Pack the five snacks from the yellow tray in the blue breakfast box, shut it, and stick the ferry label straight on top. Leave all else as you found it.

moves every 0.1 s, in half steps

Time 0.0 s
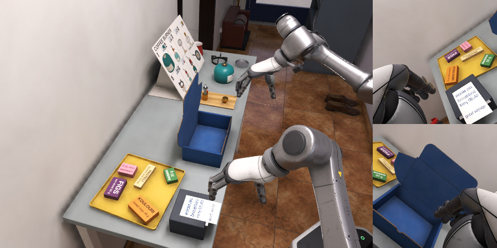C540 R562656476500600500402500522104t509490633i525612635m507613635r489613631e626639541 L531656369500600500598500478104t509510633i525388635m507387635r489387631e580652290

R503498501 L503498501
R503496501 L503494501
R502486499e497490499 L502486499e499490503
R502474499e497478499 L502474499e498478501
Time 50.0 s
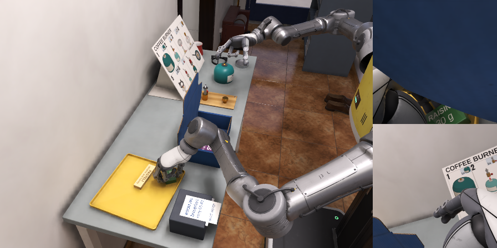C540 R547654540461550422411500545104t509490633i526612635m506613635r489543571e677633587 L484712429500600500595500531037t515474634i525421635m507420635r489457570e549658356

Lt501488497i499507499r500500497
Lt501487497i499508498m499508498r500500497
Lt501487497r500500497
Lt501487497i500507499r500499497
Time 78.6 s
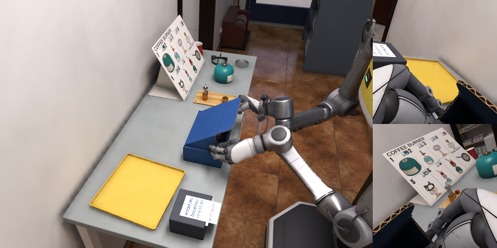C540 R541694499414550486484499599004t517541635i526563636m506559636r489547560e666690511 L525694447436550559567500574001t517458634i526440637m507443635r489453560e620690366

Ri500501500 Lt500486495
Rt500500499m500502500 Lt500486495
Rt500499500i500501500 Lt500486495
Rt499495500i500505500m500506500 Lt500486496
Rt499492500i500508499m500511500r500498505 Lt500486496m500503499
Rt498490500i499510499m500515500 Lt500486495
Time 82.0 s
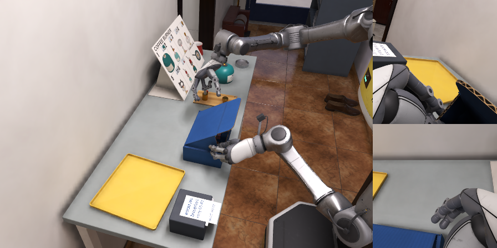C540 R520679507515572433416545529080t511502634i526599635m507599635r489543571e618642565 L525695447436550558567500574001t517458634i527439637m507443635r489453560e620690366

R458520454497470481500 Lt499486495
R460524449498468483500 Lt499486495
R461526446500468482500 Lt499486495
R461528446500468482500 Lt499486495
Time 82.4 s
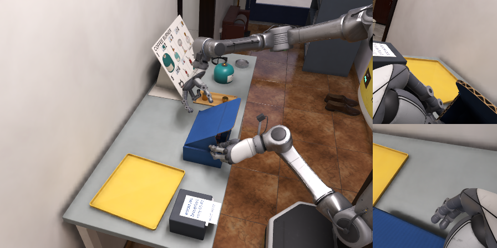C540 R512684497541566438419558508080t511502634i526599635m507599635r489543571e598638552 L525695447436550558567500574001t517458634i527439637m507443635r489453560e620690366

R459528447500468482500 Lt499486495
R462526448499470485500 Lt499486495
R466524452500474487500 Lt499486495
R478516466502480490500 Lt499486495m500502499
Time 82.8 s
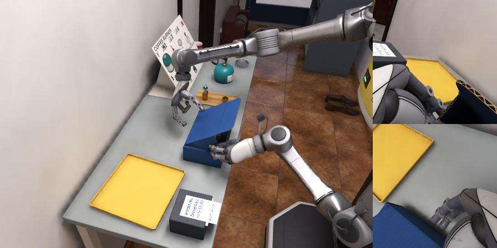C540 R504690487563558448427568489080t511502634i526599635m507599635r489543571e579630528 L525695447436550558567500574001t517458634i527440637m507443635r489453560e620690366

Lt499486495
R502500499 L503500501500500500500t499486495
Lt499486495
Lt499486495
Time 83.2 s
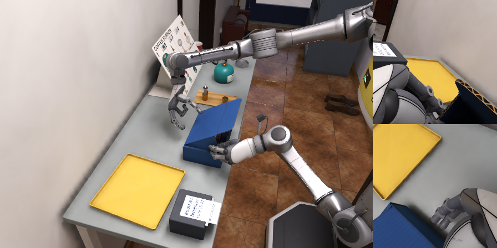C540 R503691485566557451429569486080t511502634i526599635m507599635r489543571e575628520 L525695447436550558567500574001t517458634i527439637m507442635r489453560e620690366

Lt499486495
R505498497i500498500m500498500 Lt499486495
R515504494500502500500t501503500i500496500m500496500 Lt499486495
R526508489501504502500i500495500m500495500 Lt499486495
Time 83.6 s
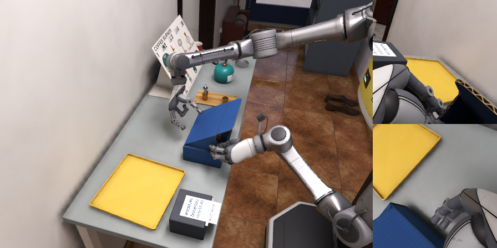C540 R504691484565558451429569487078t511503634i526597635m507597635r489543571e576629522 L525695447436550558567500574001t517458634i527439637m507442635r489453560e620690366

R528510488501504502500t501503500i500495500m500495500 Lt499486495
R520510492t501503500 Lt499486495
R514510493t501504500 Lt499486495
R512510492t500500499 Lt499486495
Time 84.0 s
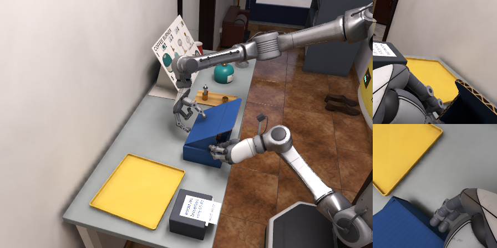C540 R508694482564558450428569488069t511507634i526592635m507592635r489543571e580634528 L525695447436550558567500574001t517458634i527439637m507442635r489453560e620690366

R508506494t500504500i500497500m500497500r500500499 Lt499486495
Rt500501500i499500500m500499500r500501500 Lt499486495
Rt500502500i500501500m500501500 Lt499486495
Rt500503500m500501500 Lt499486495
Lt499490497i498507498
R504498498500502500500r500499500 Lt500496499i499502499m500501500
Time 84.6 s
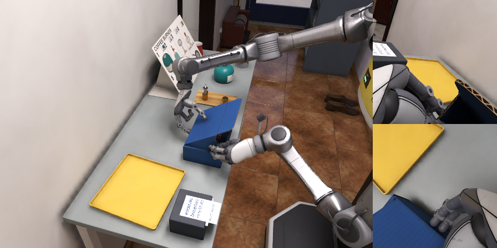C540 R508695482564558450429569488068t512508634i526592635m507592635r489544571e581635528 L525695447436550558567500574001t517458634i527439637m507442635r489453560e620690366

Rt501503500 Lt500501500i500499500m500499500
hold
Rt500503500 Lt500501500i500499500m500499500
Lm500498500
Lt500503500i500497500m500496500
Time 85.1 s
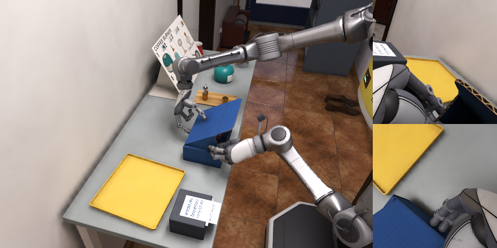C540 R508695482564558450429569489067t512509634i526592635m507592635r489543571e581635528 L525695447436550558567500574005t517460635i527437637m507441635r489453560e620690366

Lt499506499i500492499m500492500r500501503
Rt500503501 Lt499509500i498490498m500488500r500501506
Lt498511500i498491499m499485500r500501506
Lt499509500m500490500r500501506
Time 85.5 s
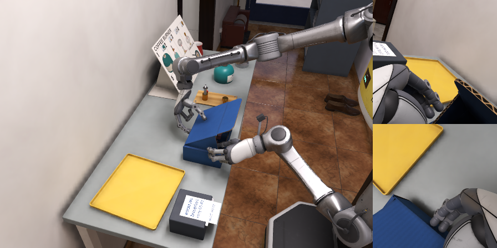C540 R508695482564558450429569489067t512510634i526592635m507592635r489543571e581635528 L525695447436550559567500574029t515471634i526426636m507426635r489455567e620690366

Rt501503500 Lt499504500m500497500r500502504
Lt500501500r500502504
Rt500501500i500499500m500499500
Rt500505500i500497500m500497500r500501499 L504498498
Rt500510499i500494500m500494499r500500497 L520496492
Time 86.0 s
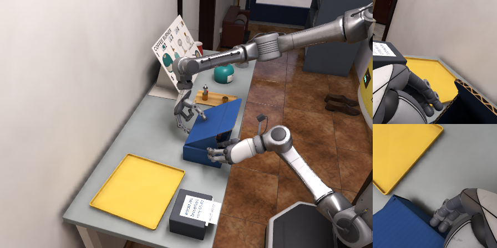C540 R508695482564558450429569489066t512510634i526591635m507592635r489543571e581635528 L525695447436550559567500574032t515473634i525425636m507425635r489457571e620690366

Rt500506499i500496500m500496499r500500497 L540494486500502500500t500498500i500503500m500501501
Rt500506500i500496500m500496500r500500497 L550488483496506497500t501495500i500506500m500504501e522498473
Rt500503500r500500497 L551482485492512493500t501495500i500506500m500508500e514496466
Rt499501500i500499500m500498500r500500497 L548474484488520490500t501496500i500507500m500506500e503492462
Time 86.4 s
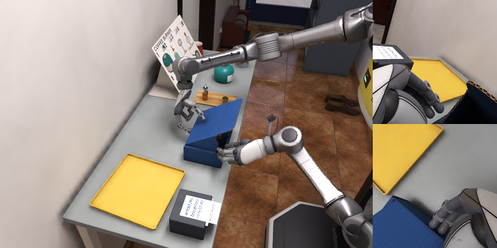C540 R508695482564558450429569489056t513515634i526587635m507588635r489544567e581635528 L535693444440553560571500571023t515469634i525431636m507429636r489457571e625690360

Rt499499500m500499500r500501498 L546468485486526487500t501496500m500506499e493490461
Rt499498500i500501500m500501500 L543464487485528483500t501496500m500504500e482490464
Rt499497500r500501501 L541464492485528483500t500499500m500501500e470490473
Ri500504500m500503500r500500502 L539466502483528484500t500496499i500503499m500502499r500500499e460490484
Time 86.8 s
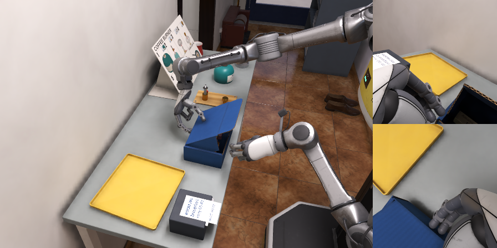C540 R508695481564558450429569489058t513514634i526588635m507588635r489545565e581635528 L545686442459565564583498556014t516465634i525435636m507435635r489457571e623688352

Rm500503500 L535466511483530484500t500499500i500500499m500501500r500499500
Rr500499502 L527466522483530484500i500499500r500499500
Rt500497500i500502500m500502500r500499505 L522466534483530484500r500500501
Rt499496500 L517466545482530482500
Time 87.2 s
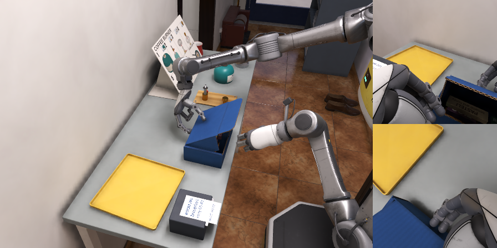C540 R508695481564558450429569489063t512512634i526591635m507591635r489543569e581635528 L552680446481577561593494537012t516464634i525435636m507436635r489456571e612687355

L513464552482530482500m500499500e412486561
L512464554483530484500e413482567
L512466554485528483500e420478571
L511466555485528483500e427476576
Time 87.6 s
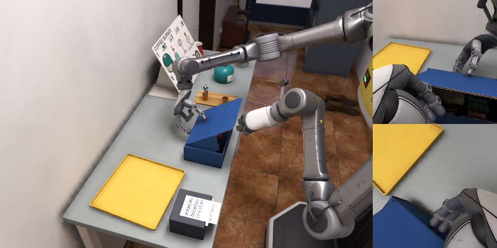C540 R508695482564558450429569489067t512509634i526592635m507592635r489543572e581635528 L555674457503585553597486517013t516464634i525435636m507435635r489457572e595683369

L510464554483530484500e431470576
L511468551485528485500e428462562
L510474545486522487500e426454540
L506484524492514493500e449466520
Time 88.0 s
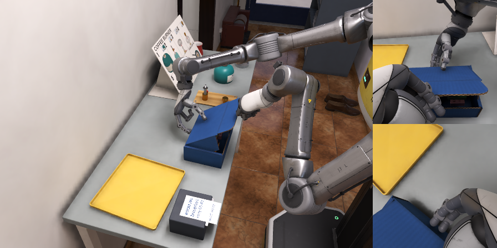C540 R508695482564558450429569489067t512509634i526592635m507592635r489543572e581635528 L558668468522589540597476500013t516464634i525435636m507435635r489457572e580676382

Rt500501499 L501492506e479486504
Le496498497
hold
Rt500501500 L502500499
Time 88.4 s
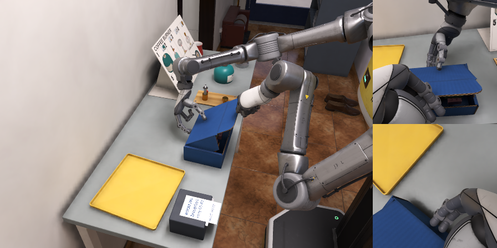C540 R508695482564558450429569489067t512509633i526592635m507592635r489543572e581635528 L558667468524589539597475498013t516464634i525435636m507435635r489457572e578674382

Rt500501501 L493506504
L485514506501498502500
L495522503504498507500
L506528499505500513500
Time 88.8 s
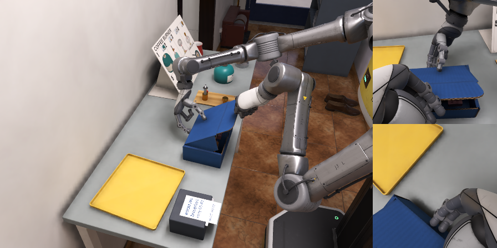C540 R508695482564558450429569489066t512510634i526592635m507592635r489543572e581635528 L556669469521589540597477499011t516464634i525435636m506440634r489457572e579674381

R504500498 L509532495506500520500m500495502
L509534495507500523500m501493503
Rm500499501 L508536498509500522500m501491503
Ri500499500 L504536498509500522500m501489503e523510452
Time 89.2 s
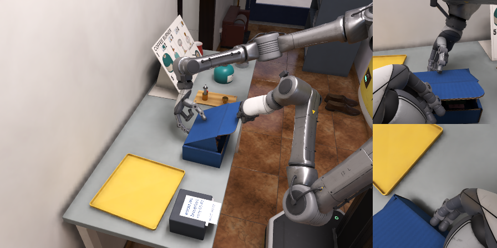C540 R508695482563559450428569489067t512510634i526593635m507594635r489543572e581635528 L558675469507589544600493498010t516464634i525435636m507441634r489457572e584678372

Rm500497501 L502538499508500520500m501488503
L499538498508500520500m501487504
Ri499497500m500495500 L496538500507502519500m500485505
Rm500494500 L494538501507502517500m500483505
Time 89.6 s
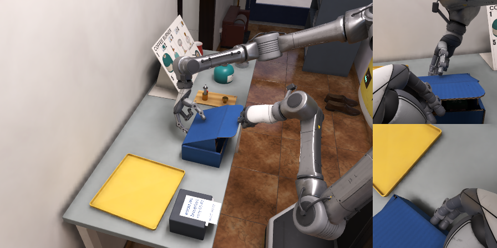C540 R508695482563559449427568490070t512510634i526595635m507597636r489543572e581635528 L558682469492587549599510499009t516464634i525435636m507442633r489457572e589680365

Ri499495501m500492500 L490538503506500515500m500482506
R511502494498498496500i499493501m500491500 L488538502506500515500m501481506e511500469
Rm499490500 L485536501507502514500m501482505
Ri499493500m500490499 L482530500506502512500m501483504
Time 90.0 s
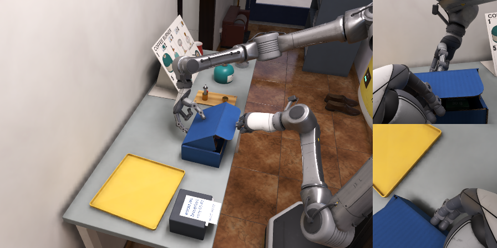C540 R507694482563559449428568489070t512509634i525594636m507596636r489543572e581634528 L556689469481583552597523500012t516464634i525435636m507437635r489457572e593681359

Ri500493500m500490499 L479526499505502513500
Rm500491499 L476522501506502515500
Rt501505500 L473518500507500517500
Rt501507500 L473514500507500519500m500491501
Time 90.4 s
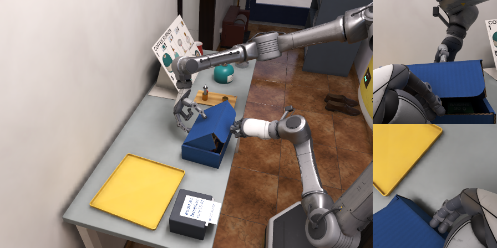C540 R508694482564558450429569489069t511505634i525590636m506591635r489543572e580634527 L551694470472579555594533500015t516464634i525435636m507430637r489457572e595681356

L472510499508502520500m500493501e494494485
Rt501509500i500498499 L471506497508502525500m500495501e493494486
Rt502510500i500499499m500496499 L471504497510500528500m501496501e494496489
L475504499510500528500m501497501
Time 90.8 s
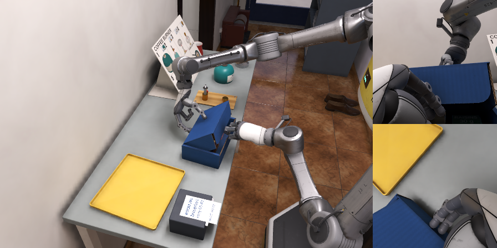C540 R508695482564558450429569489066t511507633i525589635m507589635r489543572e581635528 L544696469459569560587549503016t516464634i525435636m507429637r489457572e595680353

Rt501509500i500501500m500499499 L484502499507500519500m501499500
Rt501509501i501501501m500499500 Lm500500499
Rt501510501i501502501 Lm499500500
Rm500500501 Lm500500501
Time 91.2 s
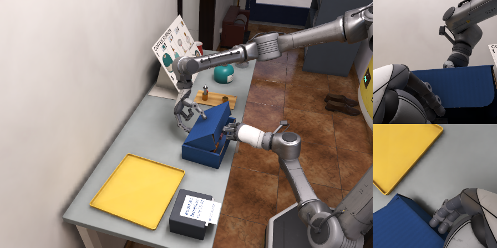C540 R508694482564558450429569489064t512509634i526591636m507589635r489543572e581635528 L542696470454564562583556504014t516464634i525435636m507432635r489457572e595680353

Ri500501500m500501500 Lm500500501
hold
R505504497500502504500 Lm500499500
R507504496502504508500m500501501 Lm500499500
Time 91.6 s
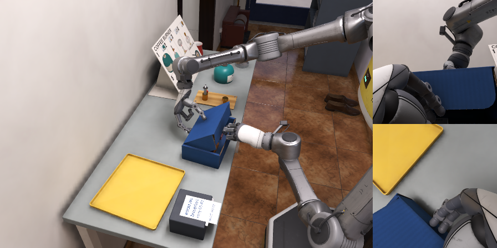C540 R508695482564558449428569489064t512511634i526591636m507590635r489543572e581635528 L542696469454564562583556504013t516464634i525435636m507435635r489457572e595680353

R507504496503504510500t501507500m500501501
R509504495504504512500t501507499m500501500e516510523
R506504495504506512500
R508504494502506512500t501506499 L502498499m500496502
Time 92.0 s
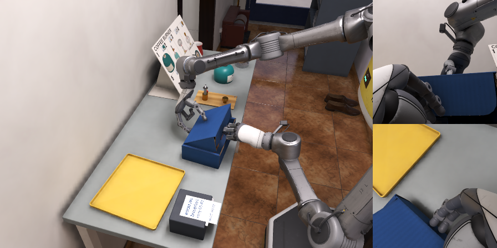C540 R509695482558564449424564493064t512511634i526591636m507591635r489543572e584637533 L542696470454564562583556504012t516464634i525435636m507437635r489457572e595680353

R508506494502506512500t501503500i500499500 L504498498
R508506494504506512500t501504500m500499500 L505496497
R510506493503506510500 L507496496
R510506493502506512500t501504500 L511498494m501495501
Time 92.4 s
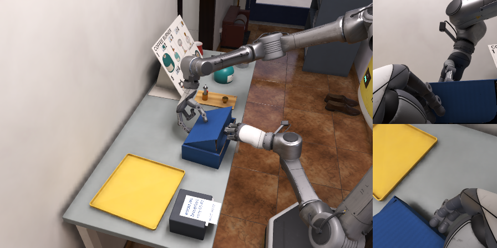C540 R509695481552568449419559497064t512511633i526591636m507591635r489543572e588639537 L543696469454564562583556504012t516464634i525435636m506437635r489457572e596680352

R508506494503506514500t500503501 L519494485
R510506493503508514500 L531486473m501494502
R512508492506510515500t500504500i499499500m500499500r500500499 L522482455497500504500t499504500i500496500m501490502e507488458
R510508493505510518500t501510500i499497500m500497500r500500498 L502482438492498506500t499505500i500494500m500496500e497480447
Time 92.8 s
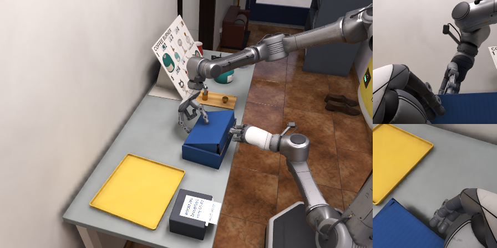C540 R510696481543574449414551503064t512510634i526590636m507590635r489543572e593642541 L548694464453564561582557504017t516465634i525434636m508430637r489457572e599680347

R509508491506508520500t501513499i499495499m500495499r500500497 L479484425488496511500m499499499e489470440
R508508494506510520500t501514499i500495499m500495499r500500497 L462484418486494512500i500498500e485464436
R508508494506510520500t500501500i501501500m500501500r500500499 L451482415485494515500t500501500m500501499e482458435
R508506494506510520500i501502501m500502501r500500503 L453482414485494515500e487454435
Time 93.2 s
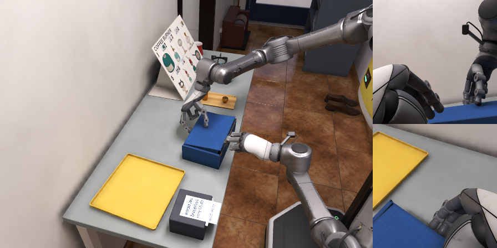C540 R510698480529581450409539510053t513517634i525586635m507586634r489543568e599647544 L540690446446565553577564501024t515469634i525429636m507429636r489457572e596672333

R507506492506510520500t499497500 L462486409485494515500e493452434
R508508494506510520500t500498500 L472488406485494515500e501450432
R508506494504506516500t500499500 L486492404485494515500e512450431
R507504496 L500494401485494515500e520448431
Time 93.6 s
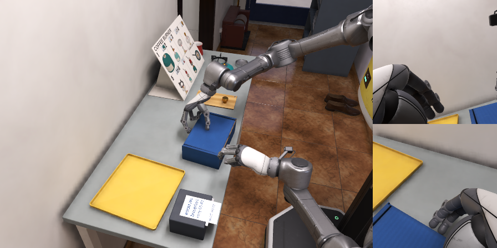C540 R510699479516586452405527517059t512513634i526588636m507588635r489543572e604651545 L533688426437565543570571496024t515469634i525429636m507429635r489457572e597661318

R504488503500502504500 L514500401487494514500e530448432
R500466513501500502500 L526504403488494511500e535448437
R502454521503490505500t500501500 L537504406488494511500e538446442
R507458526506476508500 L540506407488494511500e538446447
